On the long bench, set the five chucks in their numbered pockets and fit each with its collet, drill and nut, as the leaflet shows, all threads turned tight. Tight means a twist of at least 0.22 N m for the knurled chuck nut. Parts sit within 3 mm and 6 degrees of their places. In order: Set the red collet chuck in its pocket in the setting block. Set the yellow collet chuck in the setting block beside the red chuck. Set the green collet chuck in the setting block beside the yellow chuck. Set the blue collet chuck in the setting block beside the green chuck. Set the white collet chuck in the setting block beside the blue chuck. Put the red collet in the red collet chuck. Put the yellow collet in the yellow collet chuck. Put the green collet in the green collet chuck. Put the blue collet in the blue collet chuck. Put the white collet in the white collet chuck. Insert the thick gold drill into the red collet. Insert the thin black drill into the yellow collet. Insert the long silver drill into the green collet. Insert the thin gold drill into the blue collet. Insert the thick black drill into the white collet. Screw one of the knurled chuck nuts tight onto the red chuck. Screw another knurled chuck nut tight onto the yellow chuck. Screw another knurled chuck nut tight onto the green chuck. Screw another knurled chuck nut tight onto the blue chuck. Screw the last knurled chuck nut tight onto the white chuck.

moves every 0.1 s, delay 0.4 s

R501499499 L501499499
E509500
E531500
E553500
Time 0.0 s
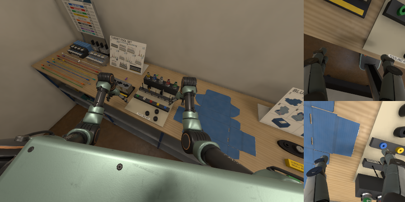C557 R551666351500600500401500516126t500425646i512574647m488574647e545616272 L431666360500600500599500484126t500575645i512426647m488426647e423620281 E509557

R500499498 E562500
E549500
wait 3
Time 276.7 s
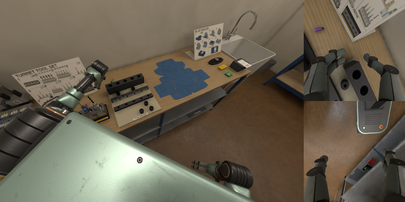C557 R576673246500600501409500542126t500425646i512574647m488574647e551618170 L395647388452584526504472596044t500531645i512470647m488470647e396600298 E524557

hold
L511503498497498494500
L522508498494496487500
L526510499493496485500
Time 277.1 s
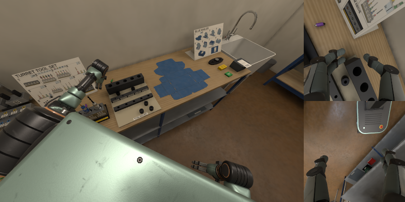C557 R575673246500600501409500542126t500425646i512574647m488574647e551618169 L396647388454585525502473596044t500531645i512470647m488470647e396601298 E524557

L524509499494496486500
L525509499494497486500
L528510499493497485500
L529510499493497485500
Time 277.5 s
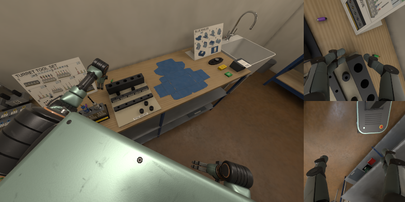C557 R576673246500600501409500542126t500425646i512574647m488574647e551618170 L400649388461590520497477597044t500531645i512470647m488470647e399601300 E524557

L527509499494498487500
L522507499495499489500
L516504499497499492500
L509502499498499495500
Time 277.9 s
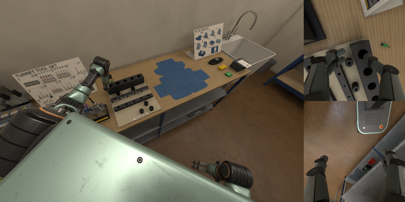C557 R576673246500600501409500542126t500425646i512574647m488574647e551618170 L412654387480598510489488599044t500531645i512470647m488470647e405603305 E524557

L506503499499499497500
L504504499499500498500
L503505499
L502508498500500499500
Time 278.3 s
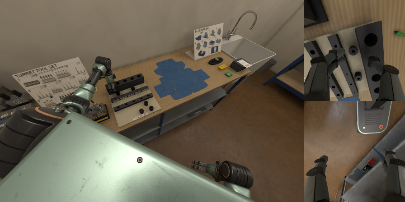C557 R575673245500600501409500542126t500425646i512574647m488574647e551618169 L421658387496600502485498599044t500531645i512470647m488470647e409604308 E524557

L502512498
L502516498
L502520498497497499500
L502520497496481499500t500502502
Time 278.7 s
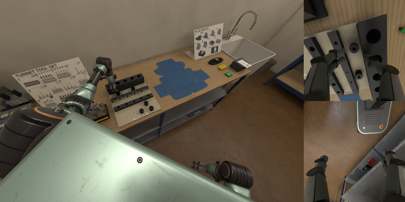C557 R575673246500600501409500542126t500425646i512574647m488574647e551618170 L423659388499600501484499599043t500531645i512470647m488470647e411604309 E524557

L502519496496464498500t500503503
L499519496495454498500t500504504
L496519495494451498500
L493520494494451498500
